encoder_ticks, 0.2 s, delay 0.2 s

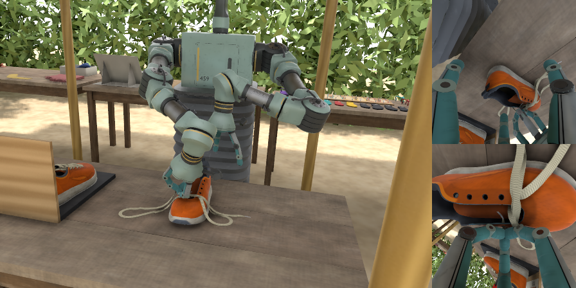R joints 80 -6 -108 40 144 -125 120, 509 -45 62, -38 -31 -87, 83 -52 -18, 0, tips 0 -6 134, 5 5 135, -6 5 134. L joints 66 23 -75 129 117 -130 37, 361 49 128, 6 -7 -100, 33 94 -5, 142, tips 0 82 147, 72 -41 147, -71 -41 146. Torso joints 392. Base. Camera 1448 172 535, -94 -11 -32, -13 99 5
2957,1975,822,2507,3686,626,3419,0,0,-6,134,5,5,135,-6,5,134,2793,2315,1191,3511,3382,566,2468,142,0,82,147,72,-41,147,-71,-41,146,392,0,0,2048

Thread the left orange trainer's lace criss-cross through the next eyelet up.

2958,1976,822,2507,3688,624,3419,4,0,-12,133,10,6,132,-10,6,132,2793,2315,1191,3511,3385,567,2467,142,0,83,147,72,-42,146,-71,-41,146,392,0,0,2048
